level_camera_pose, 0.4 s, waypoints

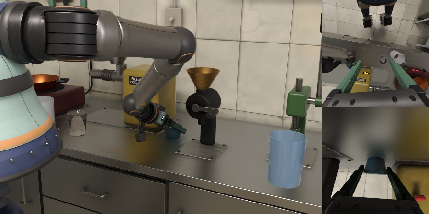R 46 429 1270, 55 54 64, -76 0 65, 68. L -259 86 1138, 0 100 0, -97 0 23, 80. Camera 459, 0 27 96, 100 0 0
R511607568555554564424500565068 L435521534500600500403500523080

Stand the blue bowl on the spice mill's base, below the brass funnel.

R511607567555554564424500565058
